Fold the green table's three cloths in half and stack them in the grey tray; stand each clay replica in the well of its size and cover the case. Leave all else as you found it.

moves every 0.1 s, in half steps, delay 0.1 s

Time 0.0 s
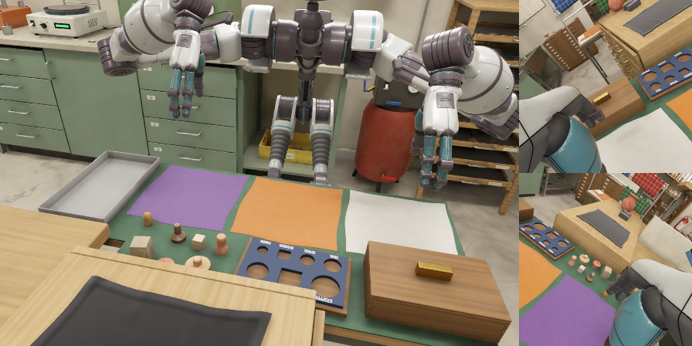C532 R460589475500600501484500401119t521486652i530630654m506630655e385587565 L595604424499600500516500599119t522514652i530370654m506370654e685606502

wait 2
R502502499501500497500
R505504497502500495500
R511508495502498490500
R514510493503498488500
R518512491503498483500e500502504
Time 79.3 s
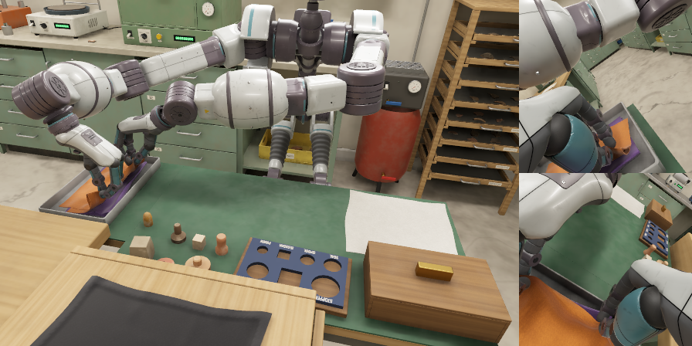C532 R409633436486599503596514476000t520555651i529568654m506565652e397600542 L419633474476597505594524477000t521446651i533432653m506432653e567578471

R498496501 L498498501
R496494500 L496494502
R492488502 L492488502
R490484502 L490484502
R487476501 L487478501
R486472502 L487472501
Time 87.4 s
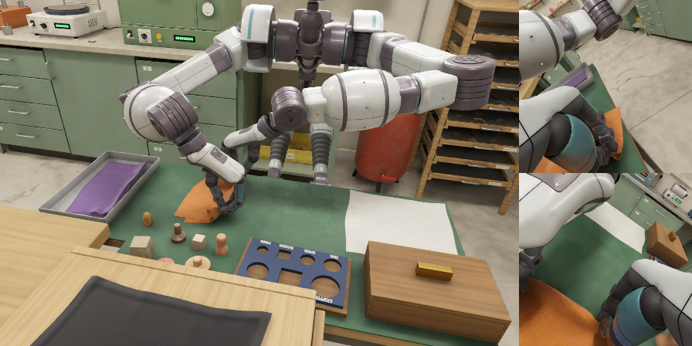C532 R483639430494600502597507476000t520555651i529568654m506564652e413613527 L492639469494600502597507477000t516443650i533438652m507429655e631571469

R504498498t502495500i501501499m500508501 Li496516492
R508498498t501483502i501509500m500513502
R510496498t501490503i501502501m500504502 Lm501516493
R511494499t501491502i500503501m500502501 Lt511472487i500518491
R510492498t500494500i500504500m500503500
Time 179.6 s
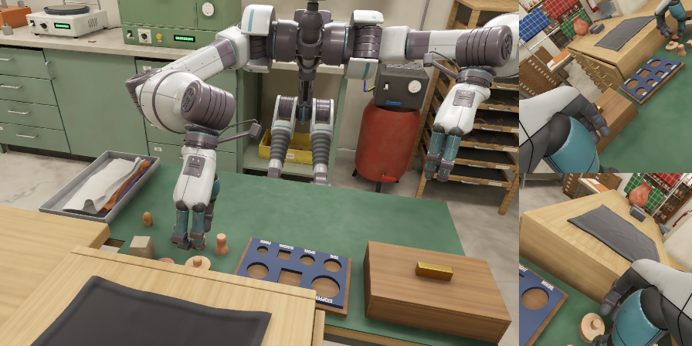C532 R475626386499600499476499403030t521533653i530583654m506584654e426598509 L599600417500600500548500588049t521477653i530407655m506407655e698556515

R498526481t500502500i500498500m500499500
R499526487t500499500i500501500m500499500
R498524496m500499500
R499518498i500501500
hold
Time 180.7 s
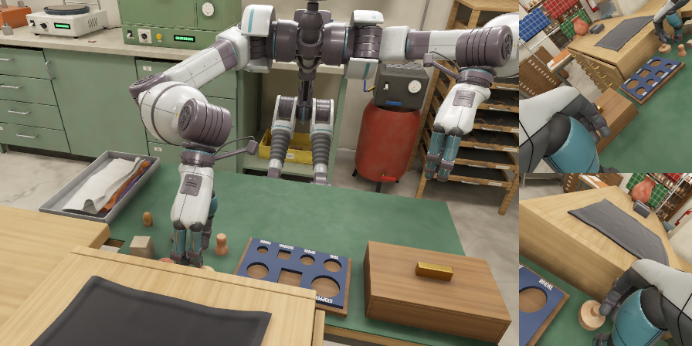C532 R474632383500600500476500403031t522533653i530584654m506583654e428601508 L599600417500600500548500588049t521477653i530407655m506407655e698556515

R500482500500498500500
R500482500500492500500i500499500
R500488500500486500500
R499492498500478500500
R500494500500472500500e488494508
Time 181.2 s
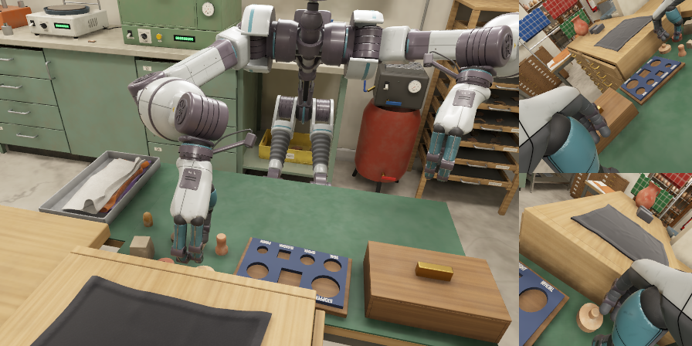C532 R474629383500600500485500401032t522532653i530584655m506584654e427600509 L599600417500600500548500588049t521477653i530407655m506407655e698556515

R499494498500470500500
R500496500500468500500
R502496499499468498500
R502498499499468498500
R499498498500470500500
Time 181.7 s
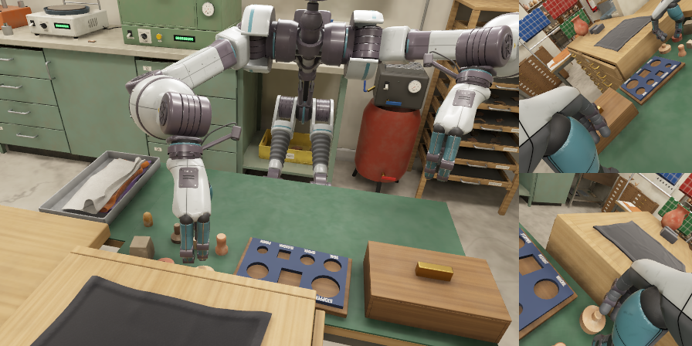C532 R475628382500600499513499401032t522532653i530584655m506584654e425599510 L599600417500600500548500588049t521477653i530407655m506407655e698556515

R499498498500468500500
R502498499500468500500
R502500499500468500500
R504500498502468499500e508494494
R501500497502470499500
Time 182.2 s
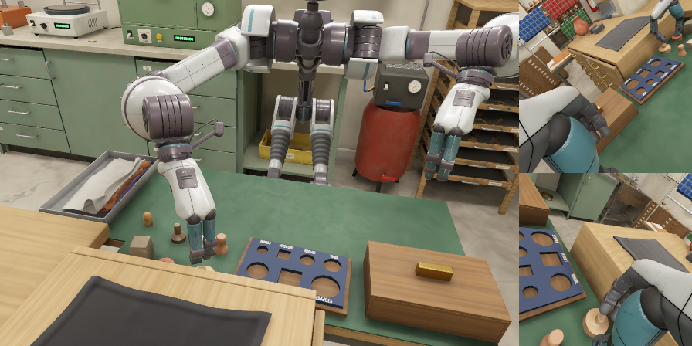C532 R475628382500600499541499409032t522532653i530584655m506584654e426599509 L599600417500600500548500588049t521477653i530407655m506407655e698556515

R501498497499470498500
R501500497500468500500
R501500497500468500500
R503500496502468499500
R502502495502468499500
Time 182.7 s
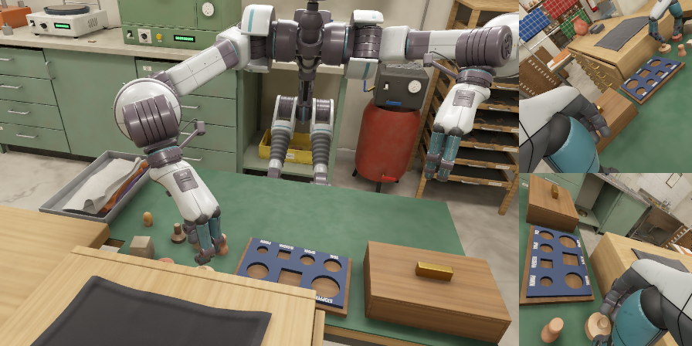C532 R475628381500600499564499424032t522532653i530584655m506584654e431599506 L599600417500600500548500588049t521477653i530407655m506407655e698556515

R503500492500470500500
R503502492500470500500
R503502492500468500500
R504502489500468500500
R503504488501470502500
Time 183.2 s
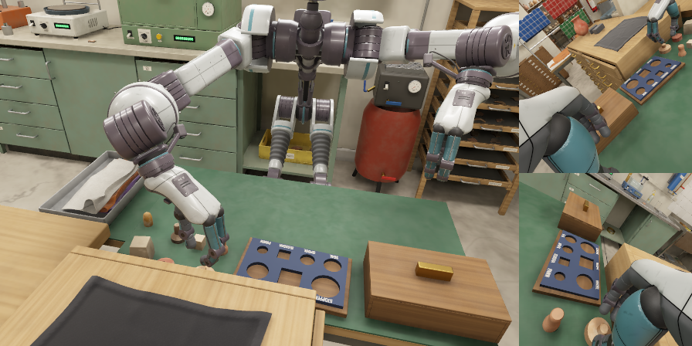C532 R476628379501600499583498445032t522532653i530584655m506584654e440596499 L599600417500600500548500588049t521477653i530407655m506407655e698556515

R504502489501470502500
R502502490503472501500
R500502491503478501500
R501500493501484502500
R503502496500488500500
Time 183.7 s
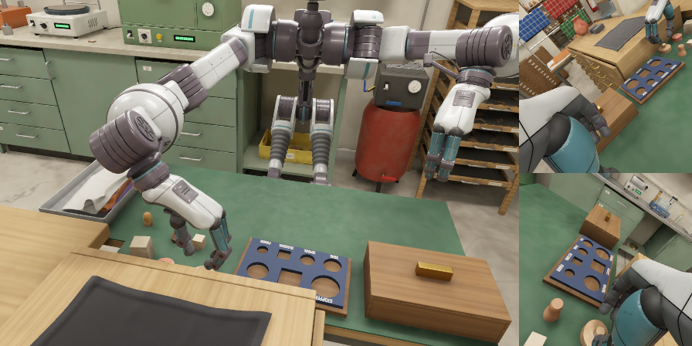C532 R476629377501600500593499464032t522532653i530584654m506584654e453589492 L599600417500600500548500588049t521477653i530407655m506407655e698556515

R501500497500492500500
hold
hold
hold
R499502498
R497504499t500504500i500497500m500499500
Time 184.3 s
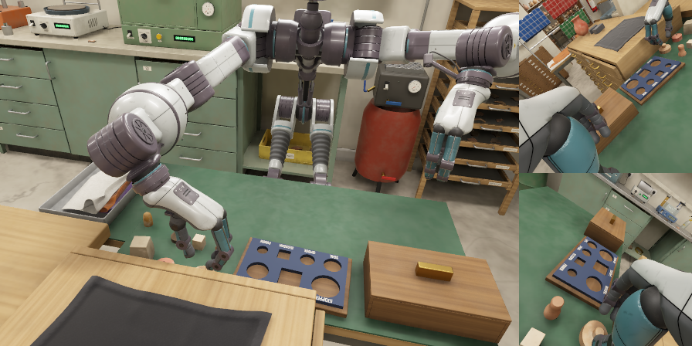C532 R477629376501600500595499468032t522532653i530584654m506584654e456587490 L599600417500600500548500588049t521477653i530407655m506407655e698556515

R498508496t500501500i500499500m500500501
R496512497t500504499i500497499m500498499
R498512496499500503500t500499500i500501500m500499500
R499512498m500500499
R500512500m500501501
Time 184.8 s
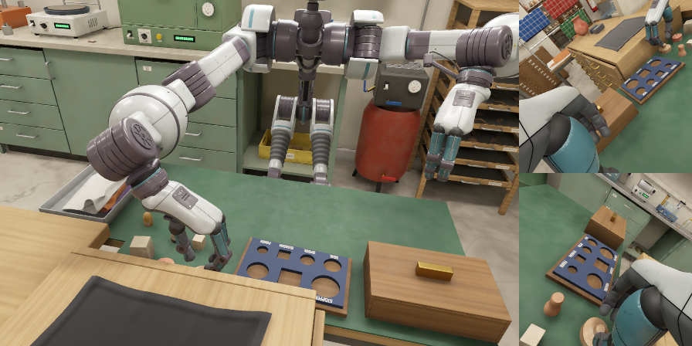C532 R476631376500600500595499468027t522535652i530582654m506582654e457587490 L599600417500600500548500588049t521477653i530407655m506407655e698556515

R500512500m500501500
R500512500
R500512500
R500512500
R500512500
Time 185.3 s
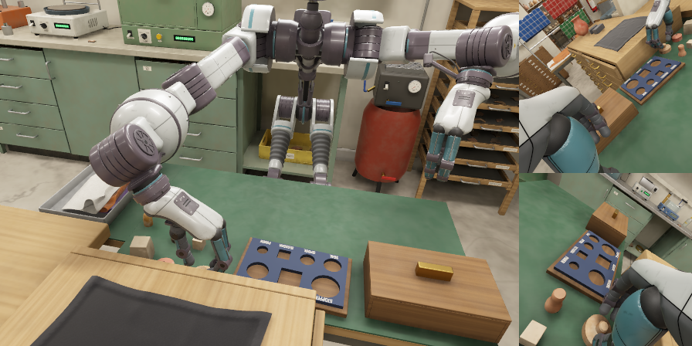C532 R476634376500600499595500468030t522533653i530583654m506584654e457589490 L599600417500600500548500588049t521477653i530407655m506407655e698556515

R500510500
R500508500
hold
R500502500
hold
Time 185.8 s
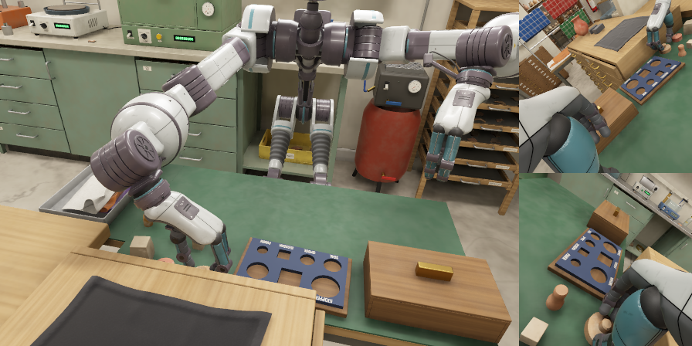C532 R476636376500600499595500468030t522533653i530583654m506584654e457590490 L599600417500600500548500588049t521477653i530407655m506407655e698556515

hold
Rt500502500i500497500m500498500
Rt500504500i500496500m500496500
Ri500495500m500496500
Rt500503500i500495500m500496500
Rt500503500i500495500m500496500
Ri500495500m500496500
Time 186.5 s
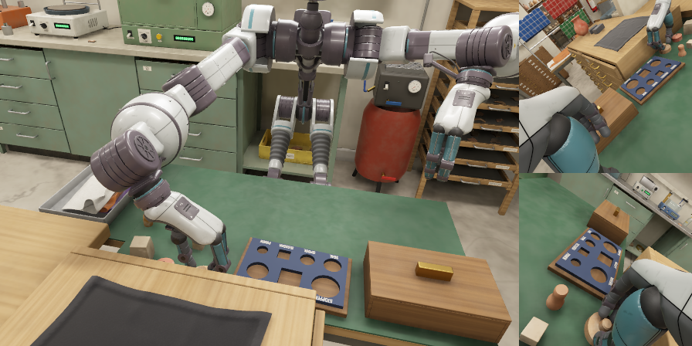C532 R476636376500600499595500468021t522537653i530578655m506579654e457590490 L599600417500600500548500588049t521477653i530407655m506407655e698556515

Rt500503500i500495500m500496500
Rt499503500i500501500m500496500
Rt499503500m500496500
Rt500501500m500495500
Rt500499500i500499500m500501500
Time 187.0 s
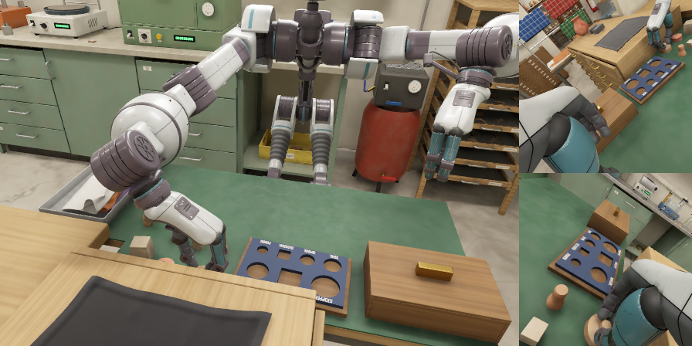C532 R476636376500600499595500468012t521541653i530575655m506573654e457590490 L599600417500600500548500588049t521477653i530407655m506407655e698556515

Rt500504499i500496499m500500499
Rt501509498i500493498m500499499
Rt501509498i500494498m500497499
Rt500506498i500496499
Ri500496499m500497499
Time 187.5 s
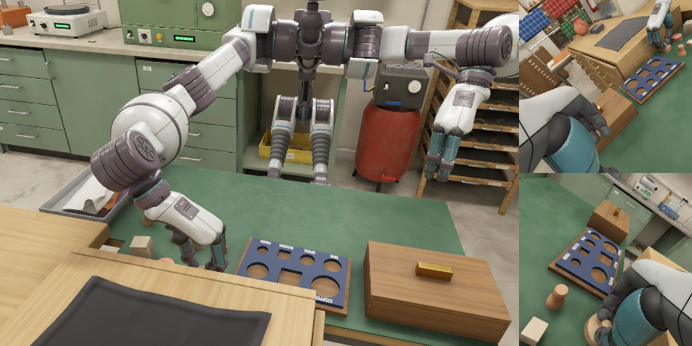C532 R476636376500600499595500468009t522543653i530572654m506572654e457590490 L599600417500600500548500588049t521477653i530407655m506407655e698556515

hold
hold
hold
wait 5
R500494500
R500488500
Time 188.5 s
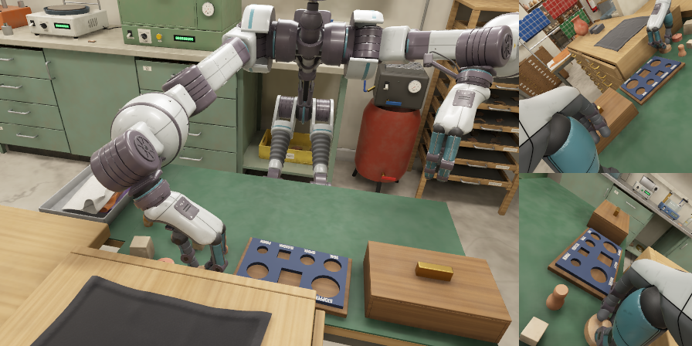C532 R476636376500600499595500468008t522543652i530571654m506572654e457590490 L599600417500600500548500588049t521477653i530407655m506407655e698556515

R500478500
R501472502500502500500
R506466504500508500500e473494508
R513466505502516499500t501507499m501496499
R531466505501524497500t501508498i500495498
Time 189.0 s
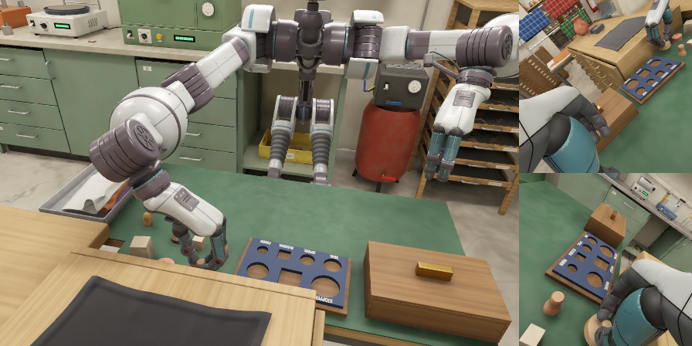C532 R477630376500600500593500464008t522543652i530571654m506572654e453588492 L599600417500600500548500588049t521477653i530407655m506407655e698556515

R548472504499528498500t501510497m500496498
R556480502499528498500
R557486500499528498500i499494499m500495498
R558494497499528498500
R555498494499526498500e492506506
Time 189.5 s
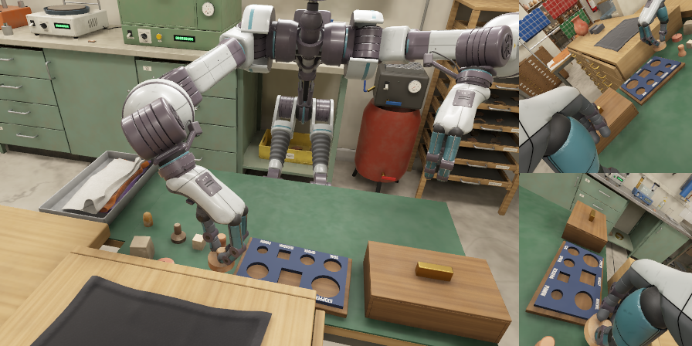C532 R489624377500600500582500443007t522544652i530571654m505572654e446594495 L599600417500600500548500588049t521477653i530407655m506407655e698556515

R554500492499524498500
R554498492500524500500
R557500493500526500500
R557500491498526501500
R558500492498524501500
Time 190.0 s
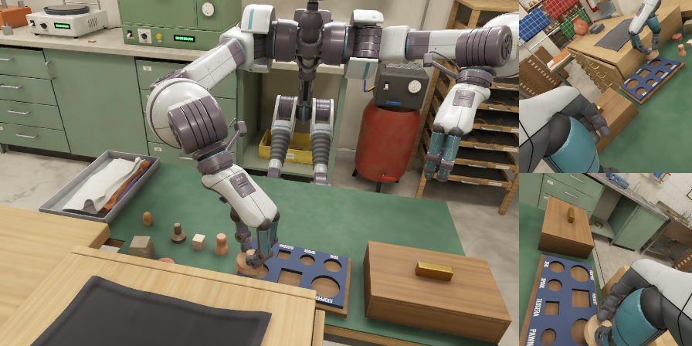C532 R503624375501600501567500425007t522544652i530571654m506572654e448594495 L599600417500600500548500588049t521477653i530407655m506407655e698556515

R558498492497524499500
R557498491497526499500
R556500491500526500500e522492490
R556500491500524500500e524488489
R556498491498524501500
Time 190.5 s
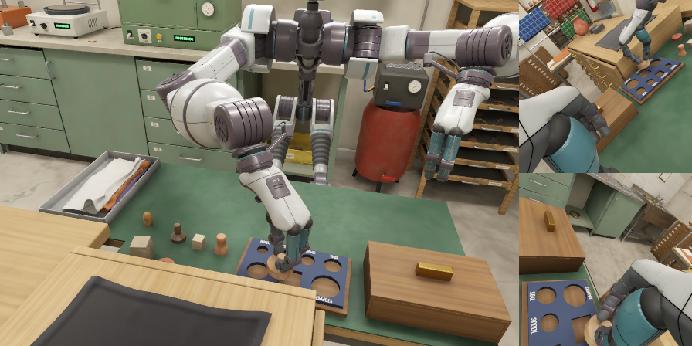C532 R518624372501600500548500412007t522544652i530571654m506572654e454593492 L599600417500600500548500588049t521477653i530407655m506407655e698556515

R556502491498524501500
R554504492500520500500
R547510491500516500500
R542516491498512501500
R534520493498510501500
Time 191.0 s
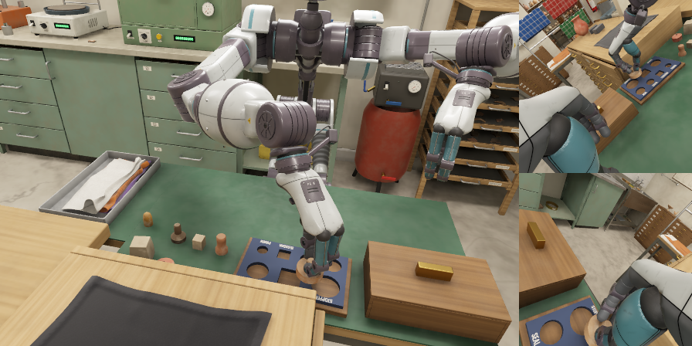C532 R530625370501600500533500406007t522544652i530571654m506572654e461592489 L599600417500600500548500588049t521477653i530407655m506407655e698556515

R529518495500506500500t500509498
R518512496500504500500
R512508497
R505504497498502501500
hold
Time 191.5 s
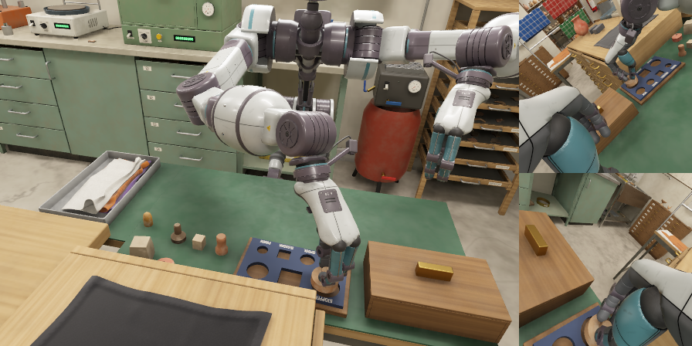C532 R537629369501600500527500404007t522543653i530571654m506572654e467594488 L599600417500600500548500588049t521477653i530407655m506407655e698556515

hold
hold
R501500502
R501502502
R502504499
R501506497
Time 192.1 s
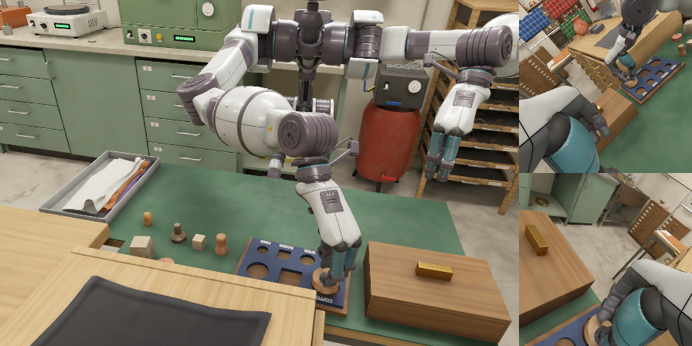C532 R537630369500600499527499404007t522543653i530571654m506572654e467594488 L599600417500600500548500588049t521477653i530407655m506407655e698556515

hold
hold
hold
hold
R501500502
R501504502
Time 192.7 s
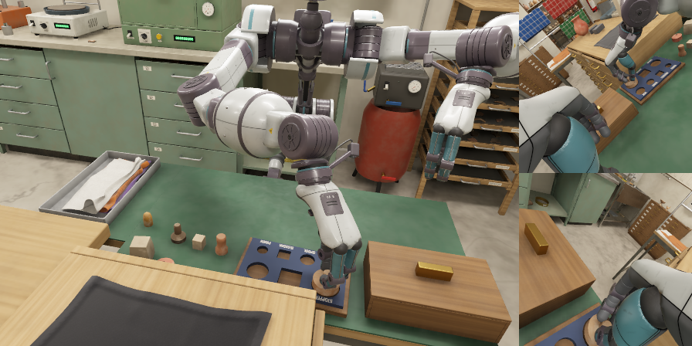C532 R537630369500600499527499404007t522543653i530571654m506572654e467594488 L599600417500600500548500588049t521477653i530407655m506407655e698556515

R500506500
R499506498
R500504500e497492499
R500504500e498496501
R500504500
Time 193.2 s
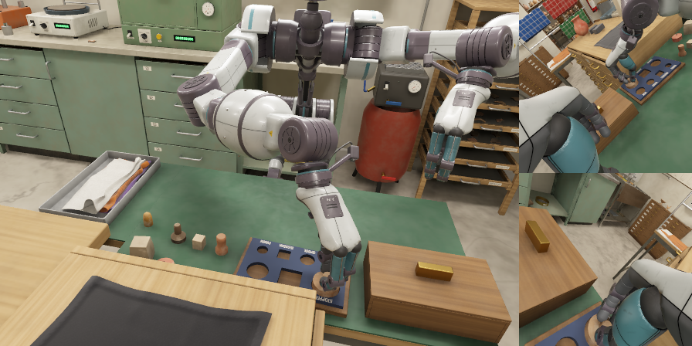C532 R537632368500600499527499404007t522543653i530571654m506572654e467594488 L599600417500600500548500588049t521477653i530407655m506407655e698556515

R501508502
R500506500
R500504500
R500504500
R500500500
hold
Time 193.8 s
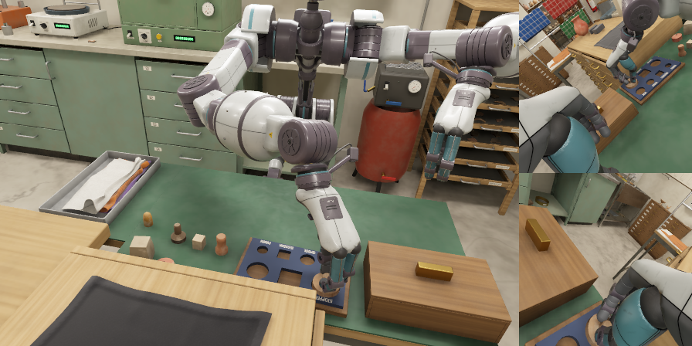C532 R537633369500600499527499404007t521543653i530570654m506572654e467595488 L599600417500600500548500588049t521477653i530407655m506407655e698556515

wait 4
Rt500508498i500496498
Rt500503499i500499499m500498499
Rt500499500i500501500m500501500
hold
Rt500499500i500501500m500501500
Rt500499500i500501500m500501500
Rt500497500i500503500m500503500
Rt500494500i500508500m500508500
Rt500494500i500508500m500508500
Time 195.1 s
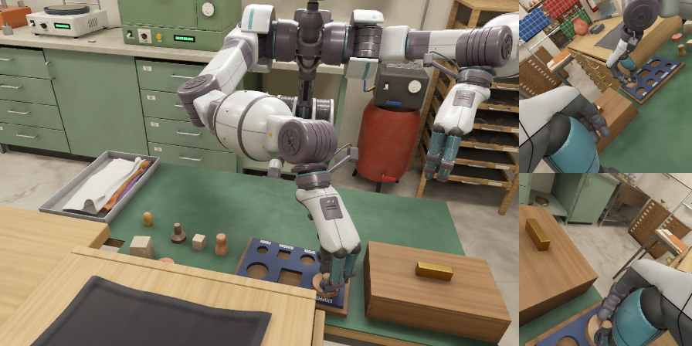C532 R537633369500600499527499404015t521540653i530574654m505575655e467595488 L599600417500600500548500588049t521477653i530407655m506407655e698556515

Rm500505500
hold
hold
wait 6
R500492500
R500484500
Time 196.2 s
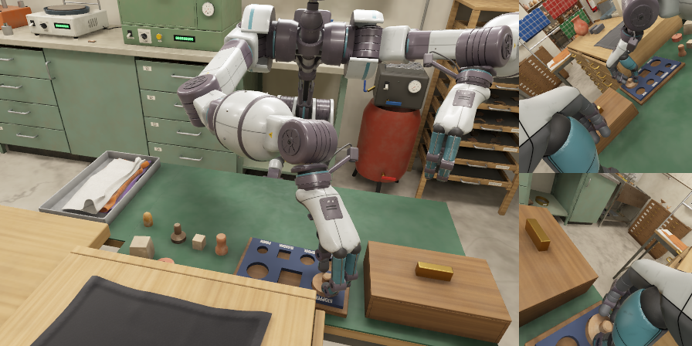C532 R537633369500600499527499404026t521535653i530581654m505582655e467595488 L599600417500600500548500588049t521477653i530407655m506407655e698556515

R500474500
R498468501t500498500i500502500m501502500
R490466507500506500500t500495500i500506500m501505500
R477470513500512500500t500495500m500505500
R454476524502516499500t500496500
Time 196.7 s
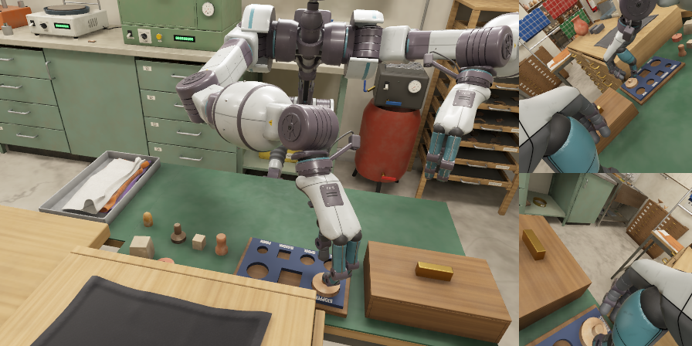C532 R535625370500600499523499403035t521531653i530586654m506586655e465592488 L599600417500600500548500588049t521477653i530407655m506407655e698556515

R436478532502516499500
R427484537500518500500e427496528
R429492538500518500500e430498529
R433498536502516499500e438502527
R434500533503516501500e445506528
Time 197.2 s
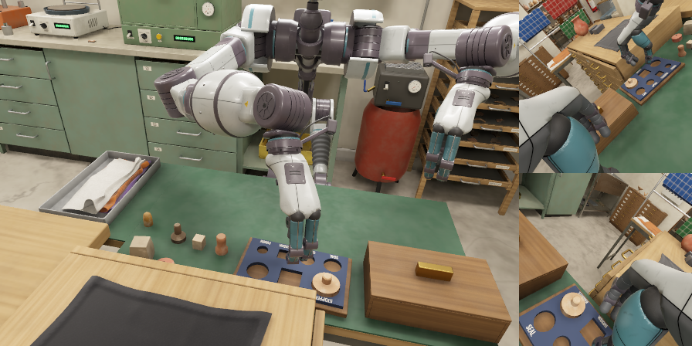C532 R518622379501600499508499400038t521529653i530587654m506587655e447592495 L599600417500600500548500588049t521477653i530407655m506407655e698556515

R433500532503516501500e446504530
R431502532500514500500e446504530
R429504531500514500500e445504533
R429502531502514499500
R430502531503516501500
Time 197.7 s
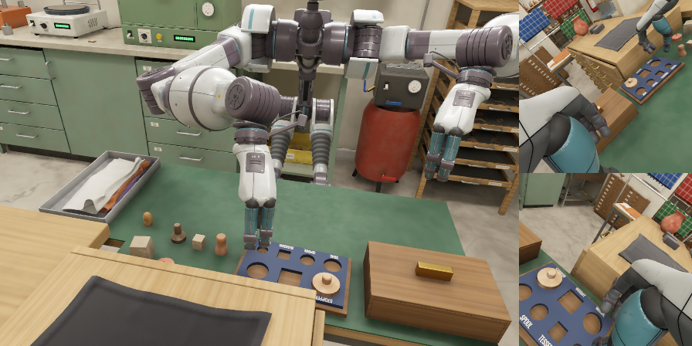C532 R501622387501600499495499400038t521529653i530587654m506587655e433593503 L599600417500600500548500588049t521477653i530407655m506407655e698556515

R432504530503516501500
R436504528501514502500
R436506528500514500500e458500533
R439506526500516500500e462498531
R443506525500516500500e465500530
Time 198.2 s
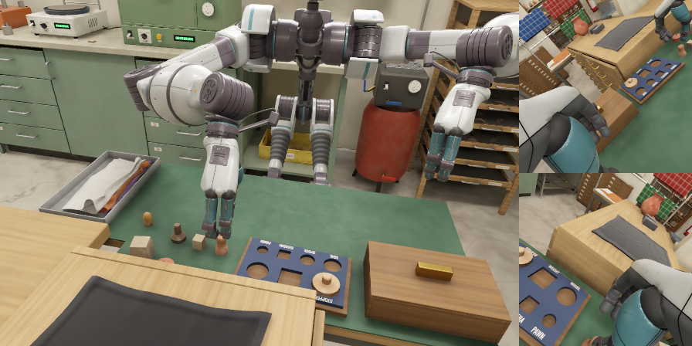C532 R484623395500600499481499402038t521529653i530587654m506587655e422594512 L599600417500600500548500588049t521477653i530407655m506407655e698556515

R450510521503512501500
R458514518503508501500
R468524513500504500500
R477532508500502500500
R485528505
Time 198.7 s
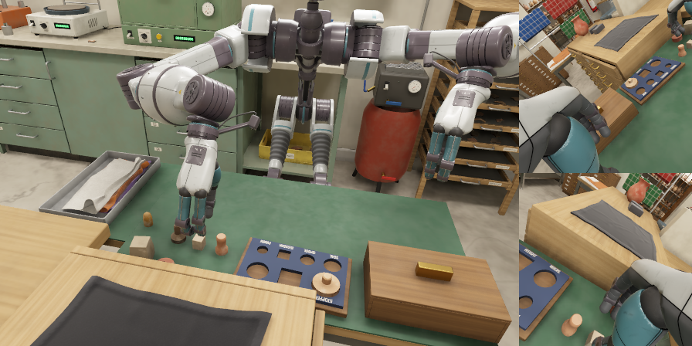C532 R474628399500600500474500403038t521529653i530587654m506587655e416597518 L599600417500600500548500588049t521477653i530407655m506407655e698556515

R490518502
R496508502
hold
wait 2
R500502500
R500506500
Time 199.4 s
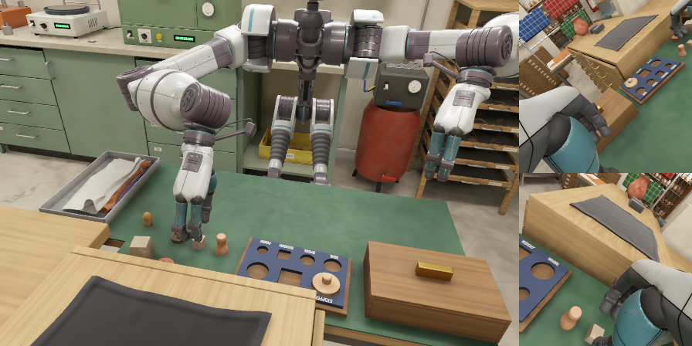C532 R473630400500600500474500403038t521529653i530587654m506587655e415598519 L599600417500600500548500588049t521477653i530407655m506407655e698556515

R501510502
R501512502
R501514502
R501514502
R500512500
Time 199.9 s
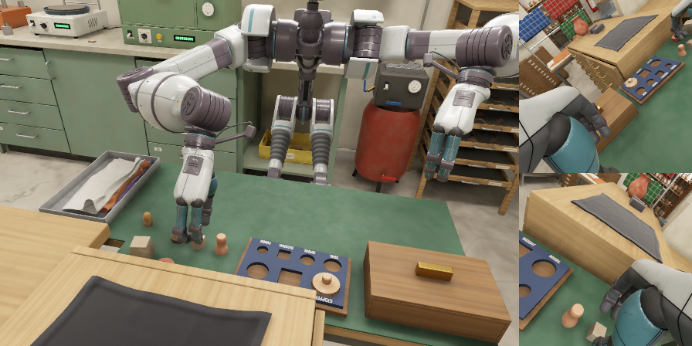C532 R473633400500600500474500403038t521529653i530587654m506587655e415600519 L599600417500600500548500588049t521477653i530407655m506407655e698556515

R500510500
R500512500e498498501
R500512500
R500512500
R500512500
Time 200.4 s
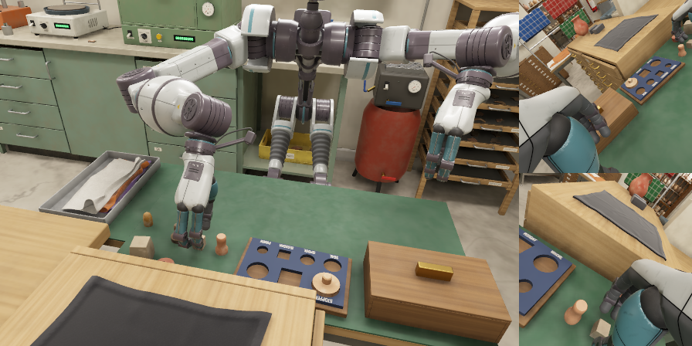C532 R473636400500600500474500403038t521529653i530587654m506587655e415600519 L599600417500600500548500588049t521477653i530407655m506407655e698556515

R500512500
R500510500
R500510500
R500506500
hold
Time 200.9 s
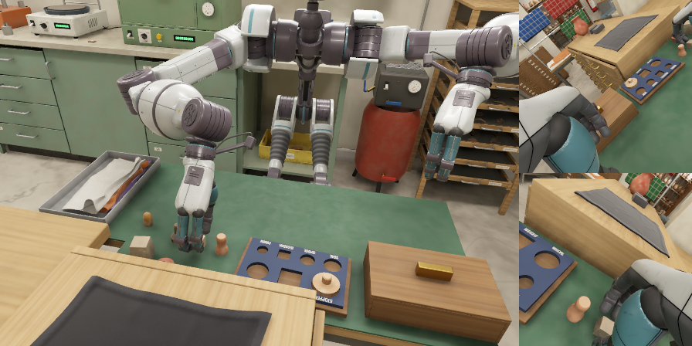C532 R473639400500600500474500403038t521529653i530587654m506587655e415601520 L599600417500600500548500588049t521477653i530407655m506407655e698556515

hold
Rt500503500i500499500m500497500
Rt500506500i500496500m500495500
Rm500495500
Rt500504500i500496500m500495500
Rt500503500i500496500m500495500
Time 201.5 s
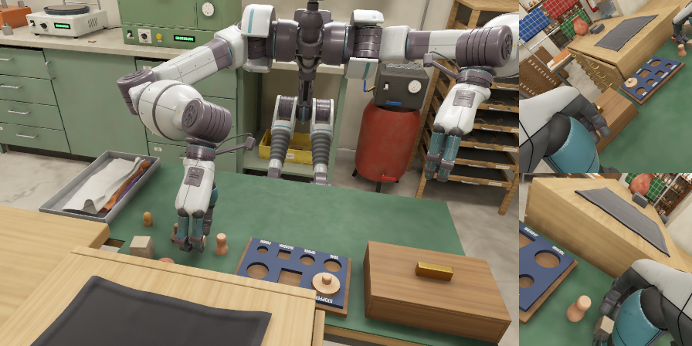C532 R473639400500600500474500403028t521534653i530583654m506582655e415601520 L599600417500600500548500588049t521477653i530407655m506407655e698556515

Rt500503500i500496500m500495500
Rt500504500i500496500m500494500
Rt500504500i500496500m500494500
Rt500499500i500499500m500499499
Rt500503499m500499499
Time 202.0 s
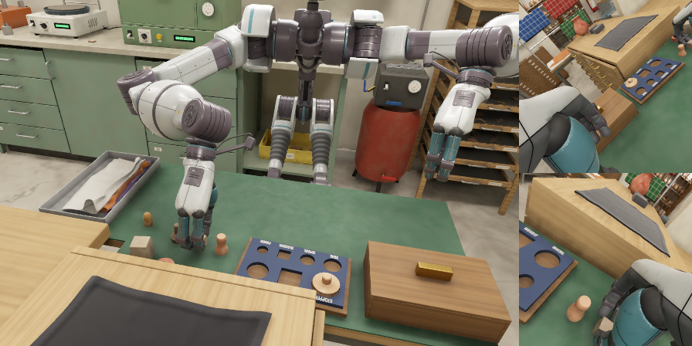C532 R473639400500600500474500403019t521537654i530578655m506575655e415601520 L599600417500600500548500588049t521477653i530407655m506407655e698556515

Rt501508498i500497499m500498499
Rt501510498i500495499m500497499
hold
Rm501496498
Rt500506499i500496499m501496499
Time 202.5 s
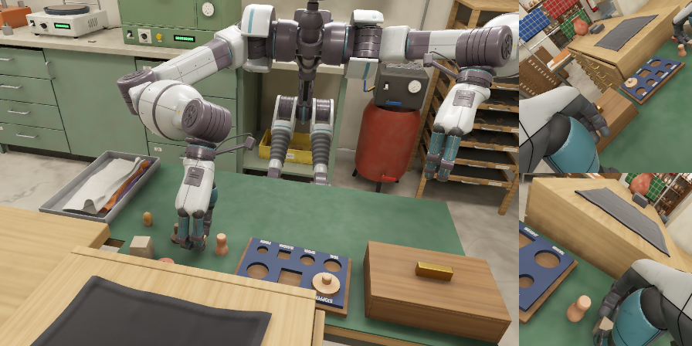C532 R473639400500600500474500403018t522538653i530578655m505576655e415601520 L599600417500600500548500588049t521477653i530407655m506407655e698556515

hold
hold
Rt500507498
hold
hold
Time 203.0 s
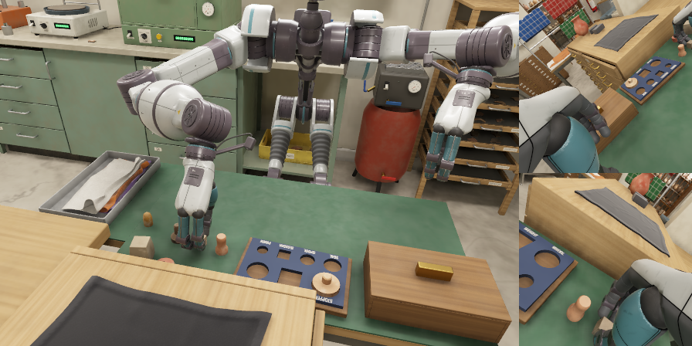C532 R473639400500600500474500403018t522538653i530578655m506575655e415601520 L599600417500600500548500588049t521477653i530407655m506407655e698556515

hold
hold
R502496499
R500490500
R500480500
R500472500
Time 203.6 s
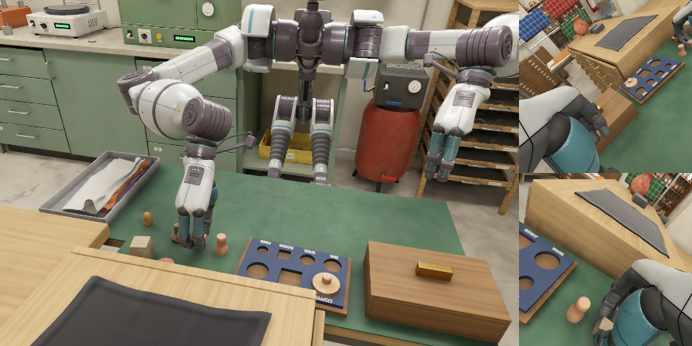C532 R473637400500600500474500403018t522538653i530578655m506575655e415601520 L599600417500600500548500588049t521477653i530407655m506407655e698556515

R502464499
R504458498
R514452496e506474489
R524454495
R533466491
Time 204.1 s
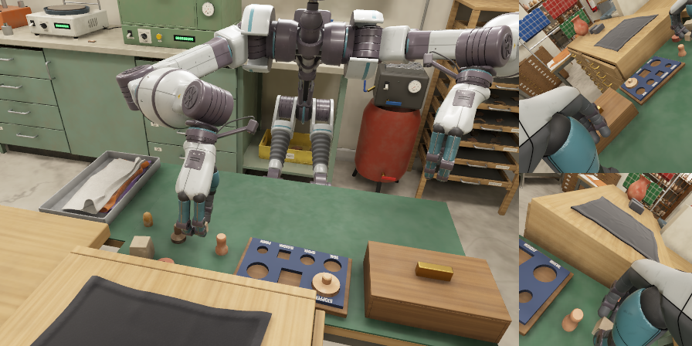C532 R475626399500600500474500403018t522538653i530578655m506575655e416596517 L599600417500600500548500588049t521477653i530407655m506407655e698556515

R537486489500496500500
R542496485500494500500
R543498484500492500500
R550498483498492501500
R551500482498494501500e530494475
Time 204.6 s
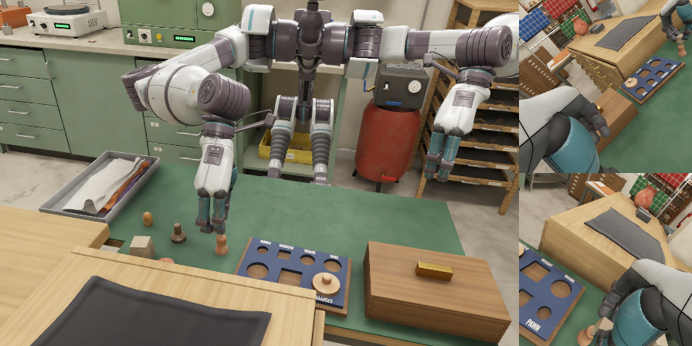C532 R486624396500600500479500402018t522538653i530578655m506575655e423595511 L599600417500600500548500588049t521477653i530407655m506407655e698556515

R554500483500494500500
R554498483500492500500
R555502485500492500500
R554500488498494501500
R553502491
